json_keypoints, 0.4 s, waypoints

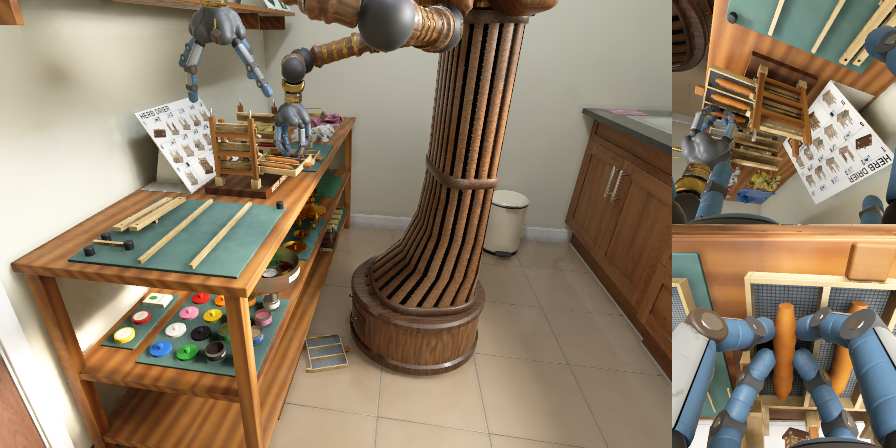R 532 74 905, 5 -2 -100, 83 55 3, 27, tips 0 -24 178, 25 1 178, 2 23 177, -23 -2 177. L 674 405 1181, 5 -25 -97, 56 81 -18, 180, tips 0 100 179, 146 0 157, 0 -99 179, -145 0 158. Base. Camera 427 1475 1302, -3 -90 -44, -100 4 0
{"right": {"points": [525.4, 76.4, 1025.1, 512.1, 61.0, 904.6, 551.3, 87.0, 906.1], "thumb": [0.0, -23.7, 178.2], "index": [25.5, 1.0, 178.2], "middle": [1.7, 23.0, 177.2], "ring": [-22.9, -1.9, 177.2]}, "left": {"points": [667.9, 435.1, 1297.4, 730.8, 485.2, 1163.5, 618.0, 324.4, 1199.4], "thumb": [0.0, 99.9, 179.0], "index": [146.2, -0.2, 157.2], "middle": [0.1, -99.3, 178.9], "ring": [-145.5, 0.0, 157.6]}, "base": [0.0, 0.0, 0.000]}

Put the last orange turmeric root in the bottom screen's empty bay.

{"right": {"points": [525.5, 76.3, 1025.5, 511.2, 60.2, 904.8, 552.6, 87.7, 906.5], "thumb": [0.0, -25.8, 178.1], "index": [26.6, 1.0, 178.3], "middle": [1.8, 24.0, 177.3], "ring": [-24.9, -2.3, 177.3]}, "left": {"points": [667.9, 435.2, 1297.4, 730.7, 485.2, 1163.5, 617.9, 324.3, 1199.4], "thumb": [0.0, 99.8, 179.0], "index": [146.1, -0.2, 157.3], "middle": [0.1, -99.7, 178.8], "ring": [-145.5, 0.0, 157.5]}}
